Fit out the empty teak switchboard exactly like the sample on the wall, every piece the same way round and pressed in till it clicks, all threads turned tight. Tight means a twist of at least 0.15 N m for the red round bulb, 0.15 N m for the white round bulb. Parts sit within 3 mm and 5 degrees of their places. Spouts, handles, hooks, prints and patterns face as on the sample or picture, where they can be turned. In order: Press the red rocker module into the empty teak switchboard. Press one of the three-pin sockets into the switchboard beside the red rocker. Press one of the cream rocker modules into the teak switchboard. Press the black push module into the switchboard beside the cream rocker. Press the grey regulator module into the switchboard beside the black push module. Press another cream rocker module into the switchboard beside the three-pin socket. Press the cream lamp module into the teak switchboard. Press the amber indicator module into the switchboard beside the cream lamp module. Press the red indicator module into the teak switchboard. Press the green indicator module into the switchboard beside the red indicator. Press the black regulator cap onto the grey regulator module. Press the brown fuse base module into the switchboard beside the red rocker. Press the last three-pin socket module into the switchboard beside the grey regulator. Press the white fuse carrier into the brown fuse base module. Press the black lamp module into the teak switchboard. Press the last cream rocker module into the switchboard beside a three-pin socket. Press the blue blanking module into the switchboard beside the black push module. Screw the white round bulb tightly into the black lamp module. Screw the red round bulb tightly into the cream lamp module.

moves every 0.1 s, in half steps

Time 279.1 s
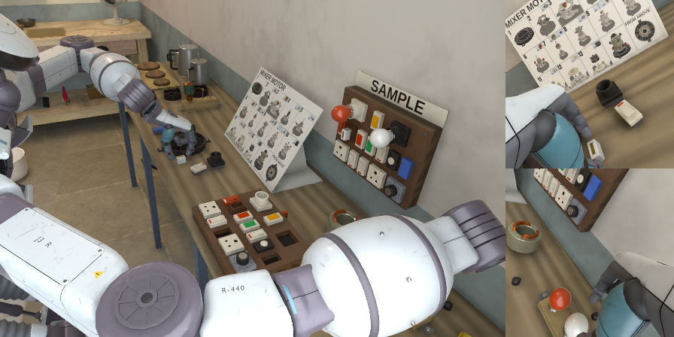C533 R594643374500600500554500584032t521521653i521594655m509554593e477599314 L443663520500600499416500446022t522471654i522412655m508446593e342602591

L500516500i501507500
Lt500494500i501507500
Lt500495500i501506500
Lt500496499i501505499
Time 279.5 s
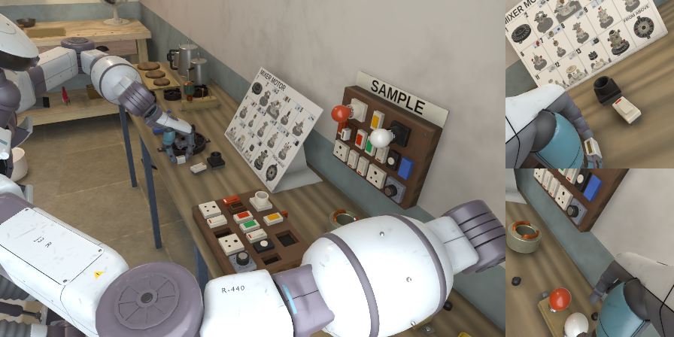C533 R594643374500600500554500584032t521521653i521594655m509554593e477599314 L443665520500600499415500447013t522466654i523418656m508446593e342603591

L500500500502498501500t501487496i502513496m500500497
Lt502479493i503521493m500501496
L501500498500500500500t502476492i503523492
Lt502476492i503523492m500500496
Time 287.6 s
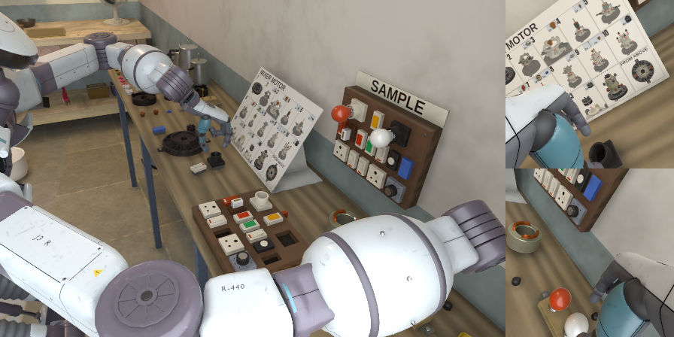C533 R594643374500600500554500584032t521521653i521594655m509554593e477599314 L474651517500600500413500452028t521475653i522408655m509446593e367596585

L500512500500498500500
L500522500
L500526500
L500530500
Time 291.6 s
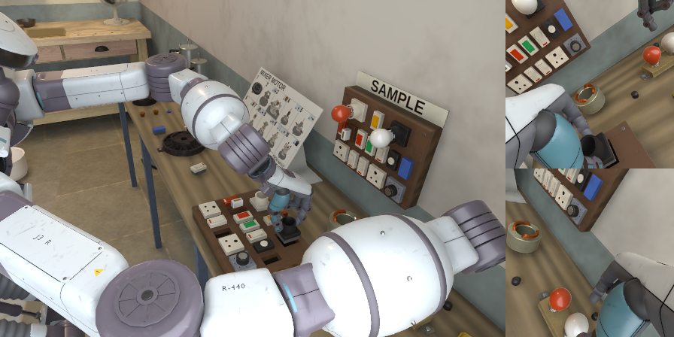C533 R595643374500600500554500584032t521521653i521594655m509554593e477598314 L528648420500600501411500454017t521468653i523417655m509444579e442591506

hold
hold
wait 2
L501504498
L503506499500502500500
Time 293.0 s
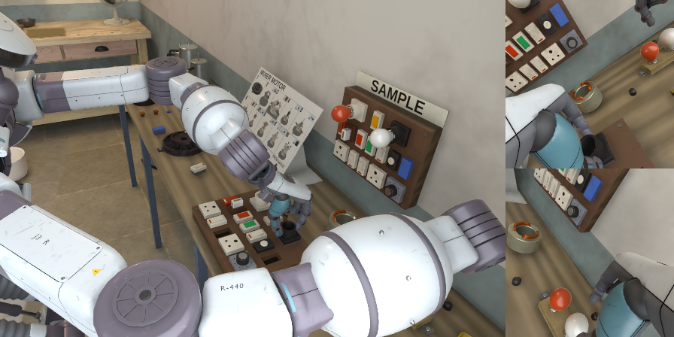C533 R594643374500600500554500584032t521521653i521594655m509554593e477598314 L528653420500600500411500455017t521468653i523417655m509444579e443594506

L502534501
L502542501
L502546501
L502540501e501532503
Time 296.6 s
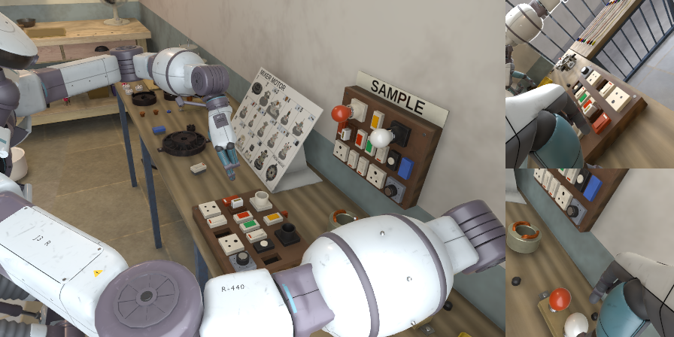C533 R594643374500600500554500584032t521521653i521594655m509554593e477599314 L486643474520598505476500597035t521480653i521404655m509445592e392604573

L432502588502582495500
L432502590501586494500
L431508592500586496500e464526517
L431514592499586497500e470518513
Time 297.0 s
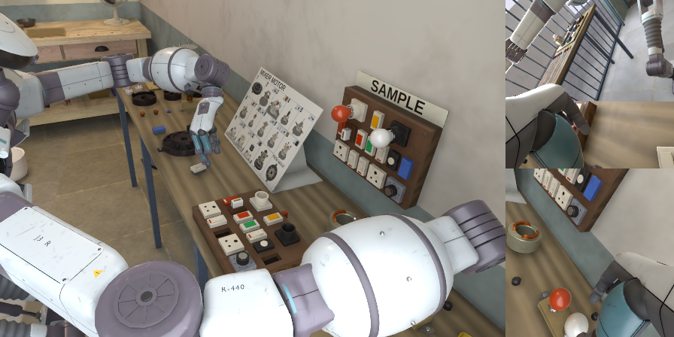C533 R594643374500600500554500584032t521521653i521594655m509554593e477599314 L472644491525596491534500594035t521480653i521404655m509445592e381612579

L439532582499576497500e476520509
L449556569498564499500e479516508
L465562548499546502500e487512505
L481546529499526502500e495506502
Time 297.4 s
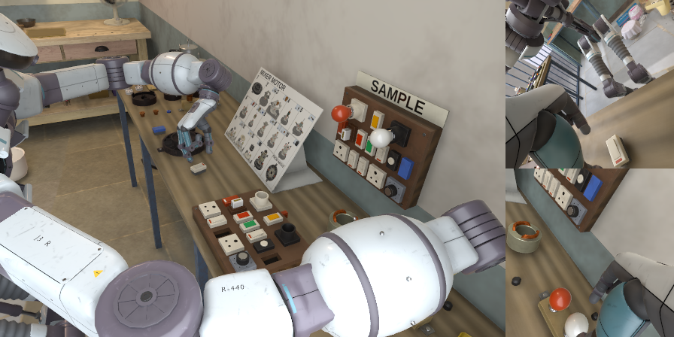C533 R594643374500600500554500584032t521521653i521594655m509554593e477599314 L461652505521595478572500570035t521480653i522404655m509445592e376615581

L491526509501512503500e501508498
hold
hold
hold
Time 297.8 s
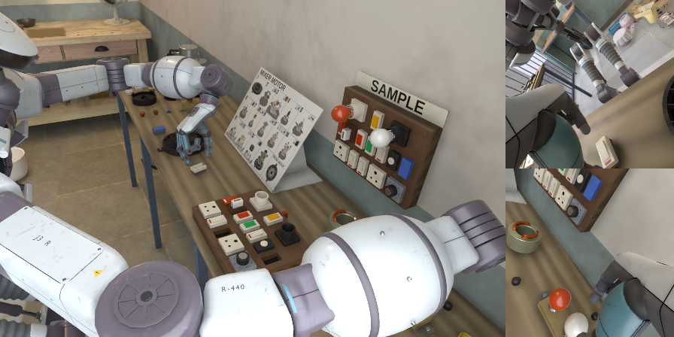C533 R594643374500600500554500584032t521521653i521594655m509554593e477599314 L460656506519595477575500566035t521480653i521404655m509445592e376616581

L501506503
L500512504
L500522504
L498528504
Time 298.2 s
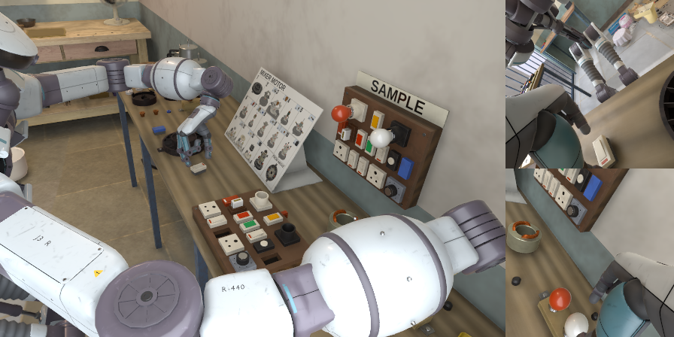C533 R594643374500600500554500584032t521521653i521594655m509554593e477599314 L460658507519596478575500566035t521480653i521404655m509445592e375617581

L499532502
L500530500t500497500i500502500
L501522498501500498500t500494500i500506500
L500516500
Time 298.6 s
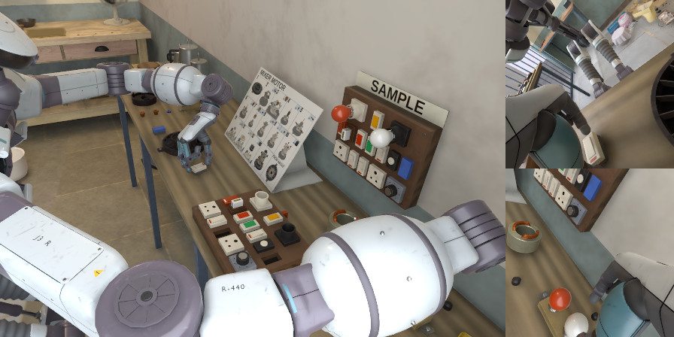C533 R594643374500600500554500584032t521521653i521594655m509554593e477599314 L460663507519596478575500566033t521479653i522405655m509445592e375620581

L500508500t500496500i500506500
Lt500497500i501506500
Lt501500500i500503499
Lt501494499i501507498m500500498
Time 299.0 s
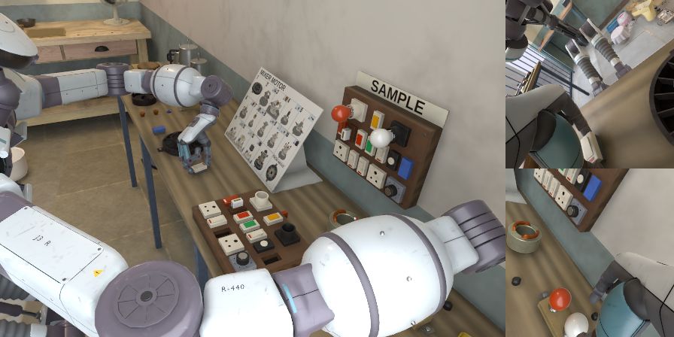C533 R594643374500600500554500584032t521521653i521594655m509554593e477599314 L460665507520596478575500566027t521475653i522411655m509445592e375621581

Lt501488498i501512497m500501496
L500492500t501486498i502513498e501490503
L500478500t501486498m500500496e501484503
L500450496500494500500i502513498m500500496e503472503
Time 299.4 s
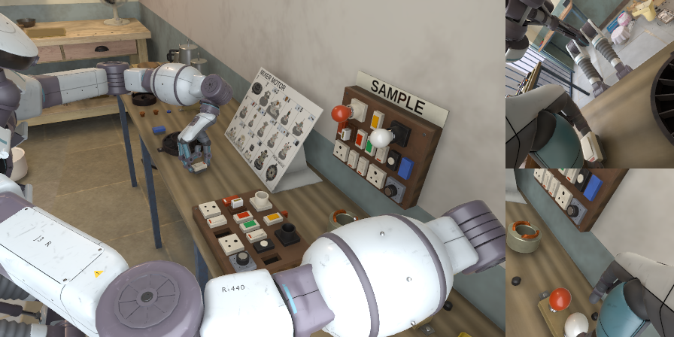C533 R595643374500600500554500584032t521521653i521594655m509554593e477599314 L460663507520596478575500566024t521474653i522412655m509446588e375619581

L503426488500488500500m500500496
L509414471500472500500m500500496
L515422452500454500500
L519448432498436499500m500500496e488472508
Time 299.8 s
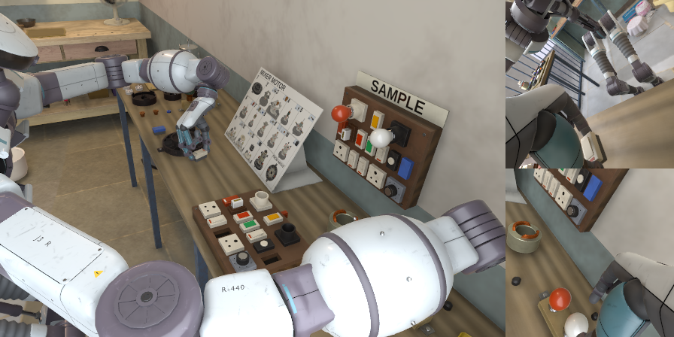C533 R594643374500600500554500584032t521521653i521594655m509554593e477599314 L462648501523596483562499579025t521474653i522412655m509446583e375613582

L522474420498424499500e483476510
L525492415498418499500e491478505
L526498413496418498500m500499498e499476502
L524498417497424497500e510470498
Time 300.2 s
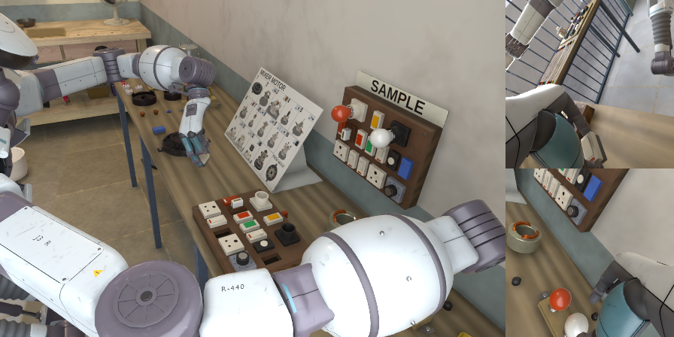C533 R594643374500600500554500584032t521521653i521594655m509554593e477599314 L467644485528596498511499599025t521474653i522412655m509446580e375607582

L522500422497430497500e521466492
L522500426497434497500
L521500428497434497500e550486476
L522500431497436497500e566524464
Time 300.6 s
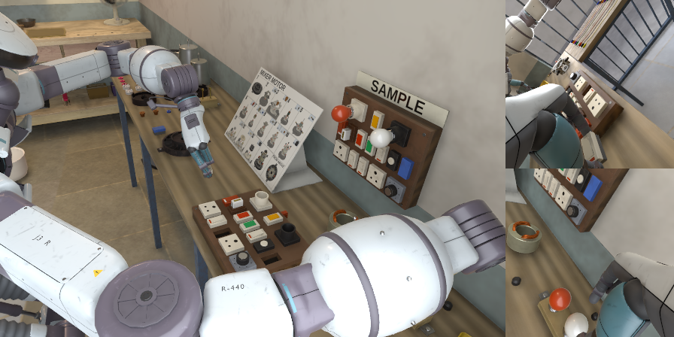C533 R594643374500600500554500584032t521521653i521594655m509554593e477599314 L471644473527596510469499595025t521474653i522412655m509445579e382601579

L523502429499434497500e582530453
L526500426499432497500
L527500420500426496500
L529500415502422496500
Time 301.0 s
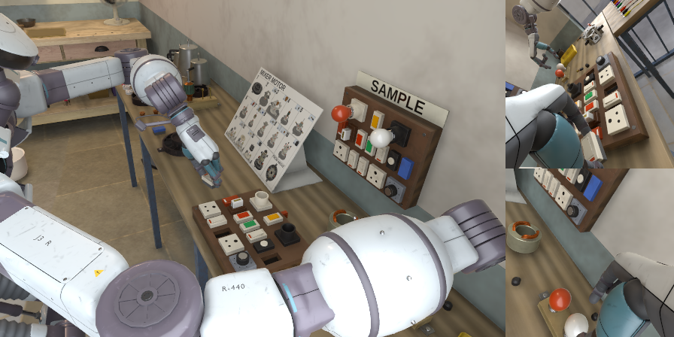C533 R594643374500600500554500584032t521521653i521594655m509554593e477599314 L476644457518596522425499566025t521474653i522412655m509445579e401604567

L531502411501418498500e634480376
L535500412501416498500e630474356
L533500412503416499500e619466350
L533498412503416499500e604418336
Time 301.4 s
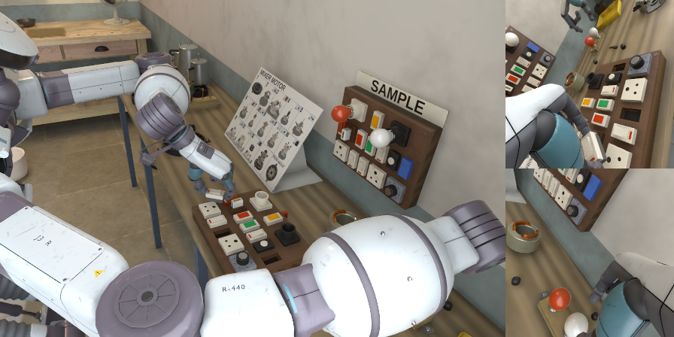C533 R595643374500600500554500584032t521521653i521594655m509554593e477599314 L482644440503596528401499514025t521474653i522412655m509445579e426599540

L528502416503420499500e580384339
Re500498500 L529498425503426497500e557382348
L521514444503440497500e541442378
L516532463501460498500e528492416
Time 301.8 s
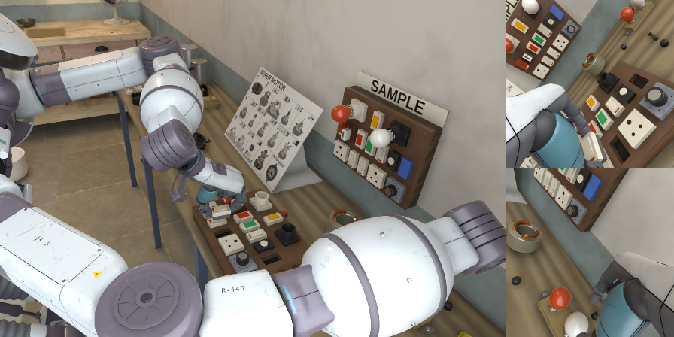C533 R594643373500600500554500584032t521521653i521594655m509554593e477599314 L486645426490596528406499467025t521474653i523412655m509445579e439580511

L508544482500480500500e518522455
L504538495501492498500
L501522498
hold
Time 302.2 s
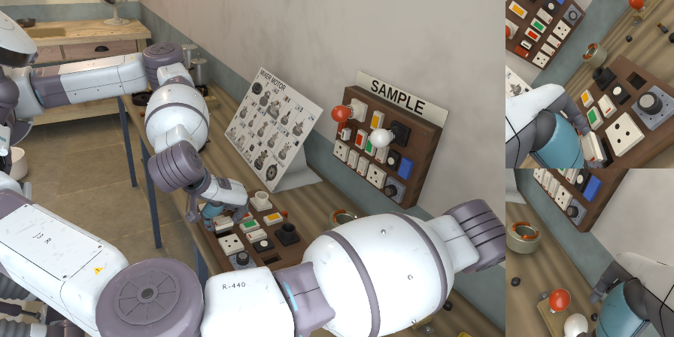C533 R594643374500600500554500584032t521521653i521594655m509554593e477598314 L488652423487595527411500454025t521474653i523412655m509445579e442584505

hold
L500500500
hold
L499502502499500502500
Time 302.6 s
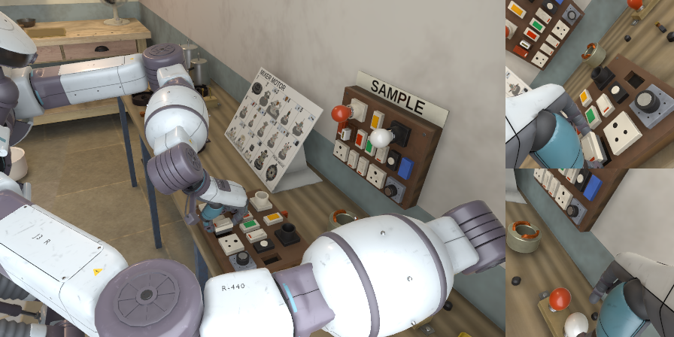C533 R595643374500600500554500584032t521521653i521594655m509554593e477598314 L488653422487596527411501454025t521474653i523412655m509445579e442584505

L502504501499496502500
L502508501499496502500
L502510501
L502512501
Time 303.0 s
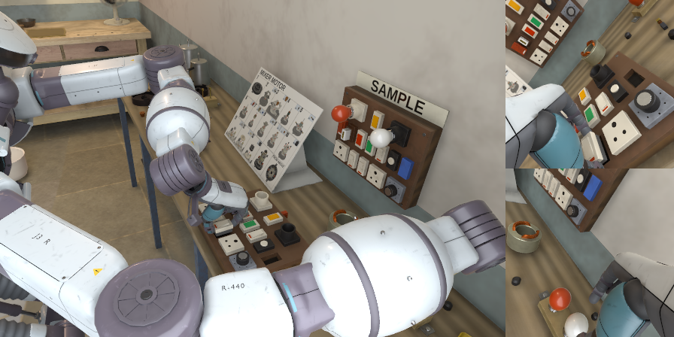C533 R594643374500600500554500584032t521521653i521594655m509554593e477598314 L488654422485595526412499453025t521474653i523412655m509445579e442586505

L500512500500498500500
L500512500
L500510500
L500508500t501493499i501506499
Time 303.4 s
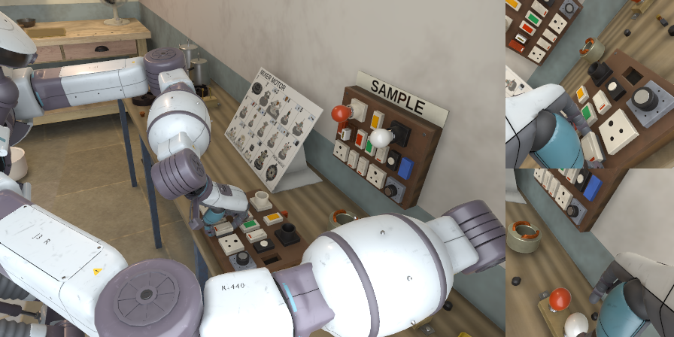C533 R594643374500600500554500584032t521521653i521594655m509554593e477598314 L488656423485595526412499452025t521474653i522412655m509445579e442587505

Lt500499500i501500500
Lt500501500i500499500
Li500499500
Lt500501500i500499500
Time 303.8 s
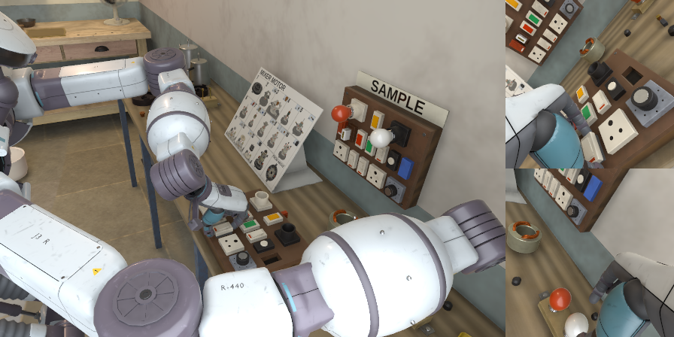C533 R594643374500600500554500584032t521521653i521594655m509554593e477598314 L488657423485595526412500452027t521476653i522412654m509445579e442587505

Li500498500
Lt500504500i499494500
Li499494500
L500502500i499493501
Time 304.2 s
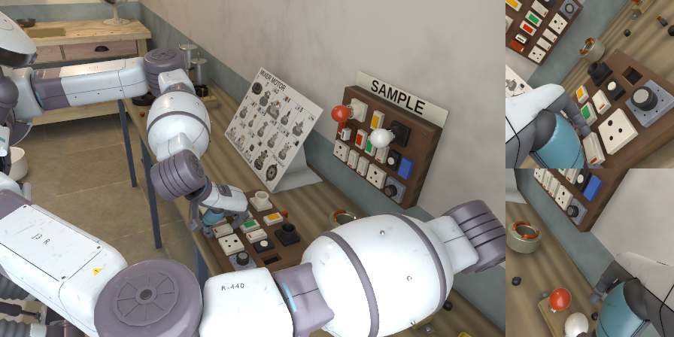C533 R594643374500600500554500584032t521521653i521594655m509554593e477598314 L488657423485595526412500452030t521478653i522410654m509445579e442587505

Lt501500500
Lt500499500
L502500501i500497500
L502492501
L502480501
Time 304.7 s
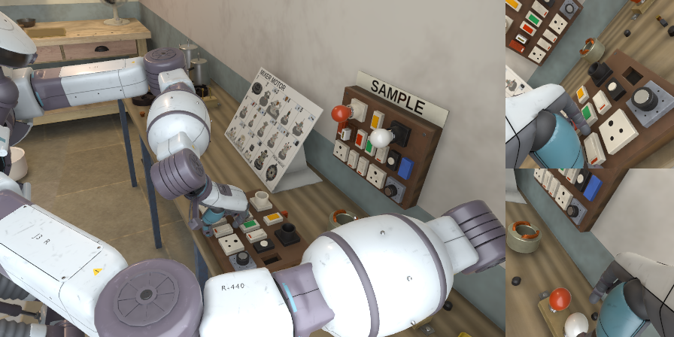C533 R594643374500600500554500584032t521521653i521594655m509554593e477598314 L488656423485595526412499452033t521479653i522406655m509445579e442587505

L500474500
L500478500i500499500m500501503
L498488504493500497500t500496500i500504500m499501514e494496519
L497494507479500488500t500493500i501508500e485506548
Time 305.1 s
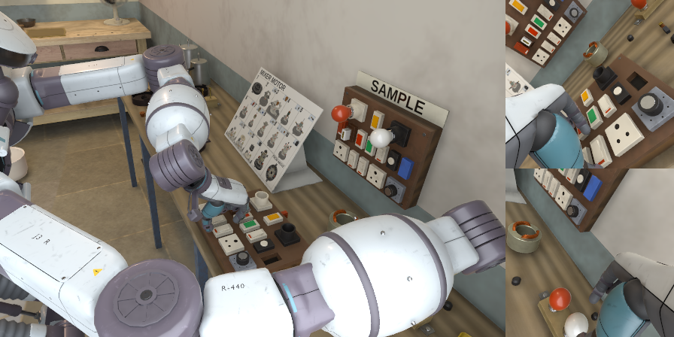C533 R595643373500600500554500584032t521521653i521594655m509554593e477598314 L488652423487597523412499452031t521477653i521406655m509447587e441585506

L495498511467500481500t500490500i501511500e475502570
L493498510461500478500t500489500i501512500m500499503e469492580
L494498508471500483500t500490500i501512500e473492565
L497500503484500491500t500490500i501506500e486498531
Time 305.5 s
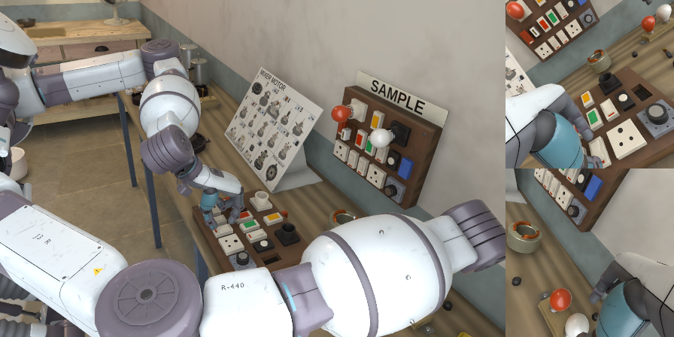C533 R594643374500600500554500584032t521521653i521594655m509554593e477599314 L487652424499600502412500452014t521466653i523418655m508446593e436585520

L501500498t500497500i501505500
L501504498t500497500i500503500
L500510500t500499499i500503499
L500514500t501493498i501507498m500500497
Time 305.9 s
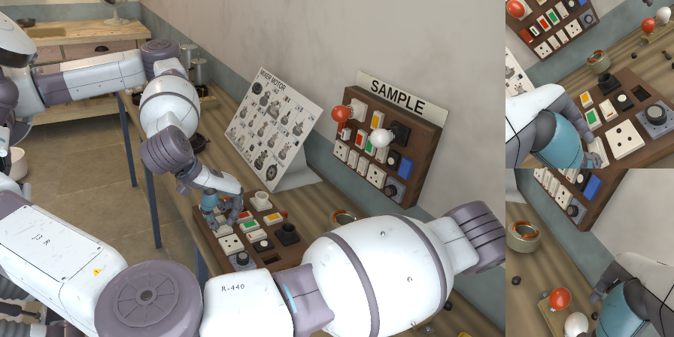C533 R594643373500600500554500584032t521521653i521594655m509554593e477598314 L488652423500600500412500452007t522462653i523423655m508446593e436585521

L500518500t500500499i500501500m500500499
L500524500t500496499i500504499m500500499
L498530499t500493498i501508498m500500497
L498536499t501489498i502511497m500500496
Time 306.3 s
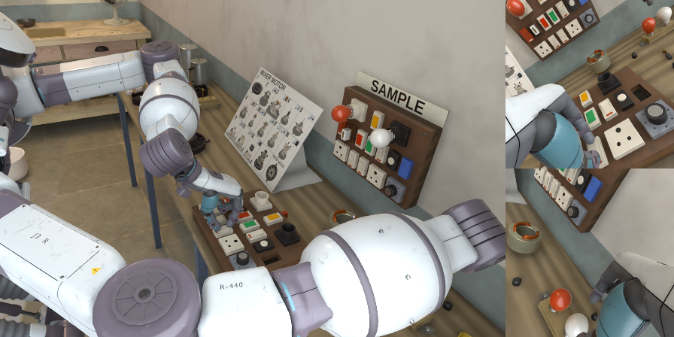C533 R594643374500600500554500584032t521521653i521594655m509554593e477598314 L488654423502600500413501452002t522458652i524426654m508445590e436587521

L498540499
L498542499m500500496
L500536500t501492498i502510497m500500498
L500526500t500498499i501504499m500500501
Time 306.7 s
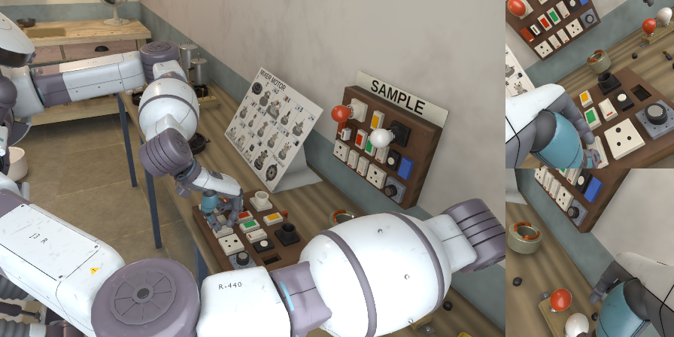C533 R594643374500600500554500584032t521521653i521594655m509554593e477598314 L488654423502600499413501452001t522457652i524426654m509445586e436587522

L500512500t499505501i499496501m500501505
L499496497t499511501i498490501e500490500
L499490497t499515501i498485501m500501504e500484496
L498490499i498486501m500499503e499488497
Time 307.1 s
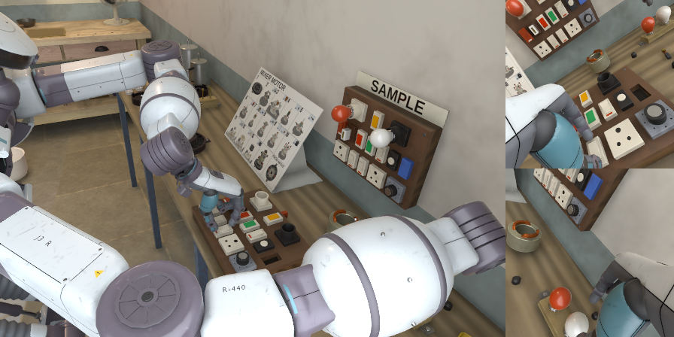C533 R595643374500600500554500584032t521521653i521594655m509554593e477599314 L488653423500600500412500452017t521468653i523415655m509447592e436586521

Lt500505500i499495500
hold
Li500502499
Li500502500
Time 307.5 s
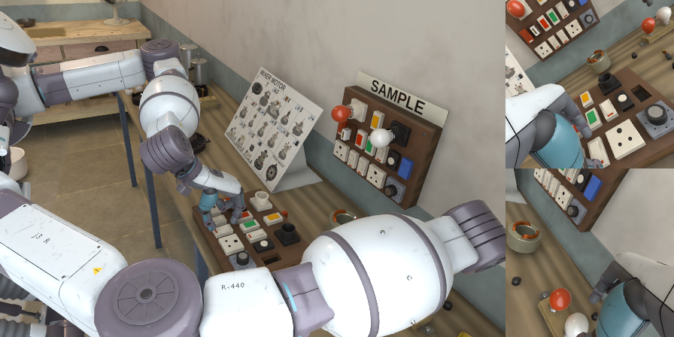C533 R595643374500600500554500584032t521521653i521594655m509554593e477598314 L488652423500600500412500452021t521471653i522413655m509445593e436585521

L500498500t500502500i500499500
L498486504t500505500i499495500
L494474513t500509501i499492500
L482458536t500508500i499493500
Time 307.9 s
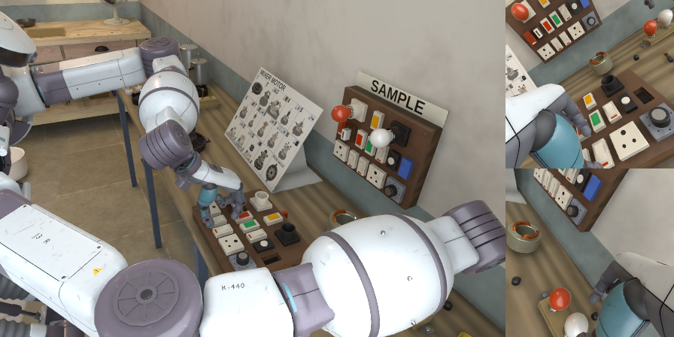C533 R595643374500600500554500584032t521521653i521594655m509554593e477598314 L487649425500600500412500452030t521477653i522407655m509445593e435584522

L468450562
L454462593i500498500e444476591
Re502498501 L444482615e427486610
L439496628e414498619
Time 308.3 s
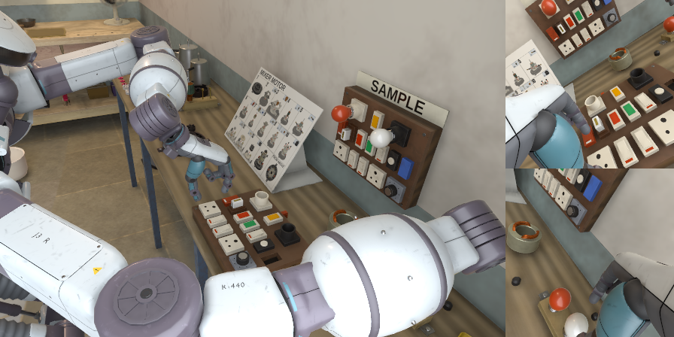C533 R594643374500600500554500584032t521521653i521594655m509554593e477598314 L477642444501600500412501452035t521480653i521404655m509445593e425580539

L435502631e402506621
L435502631e392506614
L436500629e381506611
L435498631501498503500e370506606
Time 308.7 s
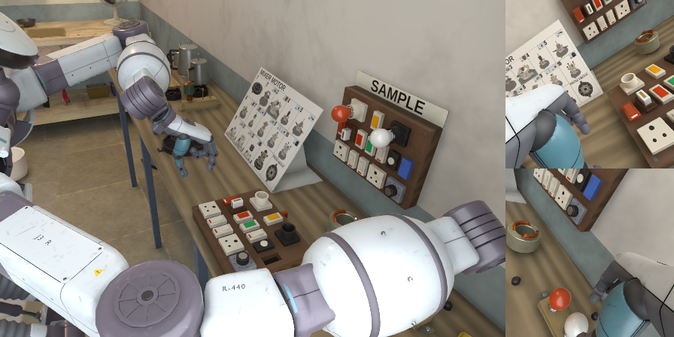C533 R595643374500600500554500584032t521521653i521594655m509554593e477598314 L464642471501600500412501452035t521480653i521404655m509445593e403581563

L435500631e361508596
L433504630e347514592
L436500629e337516581
L436500629e329520569
